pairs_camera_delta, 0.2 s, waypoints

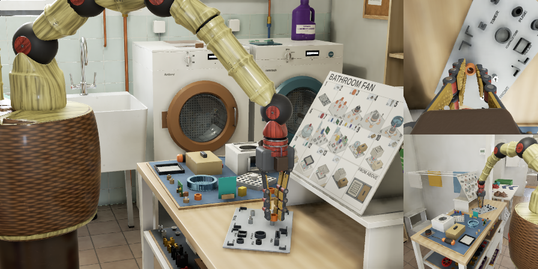R 191 206 1553, 0 97 24, -95 8 -31, 19. Base. Camera 616, 0 -97 -24

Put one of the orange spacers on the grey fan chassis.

position x=-3 y=+4 z=-2 grip=-9 | base forward=+0 left=+0 turn_left=+0.0
